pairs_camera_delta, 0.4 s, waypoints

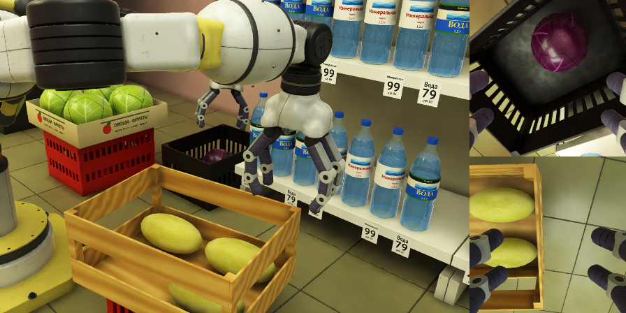R 129 77 1057, -4 92 40, 86 23 -46, 120, tips 29 -73 234, 29 73 234, -29 72 235, -29 -73 235. L -61 -151 2053, -14 95 28, 96 6 28, 161, tips 30 93 235, 29 -93 235, -29 -94 235, -29 94 235. Camera 991, 3 -92 -40

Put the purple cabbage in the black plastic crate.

R: position x=+0 y=-1 z=+0 rotation rx=+0.0 ry=+0.0 rz=-0.1 grip=+1 thumb thumb_x=+0 thumb_y=-1 thumb_z=+0 index index_x=+0 index_y=+0 index_z=+0 middle middle_x=+0 middle_y=+0 middle_z=+0 ring ring_x=+0 ring_y=+0 ring_z=+0 | L: position x=+6 y=-55 z=-18 rotation rx=-0.3 ry=-0.2 rz=+0.6 grip=+1 thumb thumb_x=+0 thumb_y=+1 thumb_z=+0 index index_x=+0 index_y=+0 index_z=+0 middle middle_x=+0 middle_y=+0 middle_z=+0 ring ring_x=+0 ring_y=+0 ring_z=+0
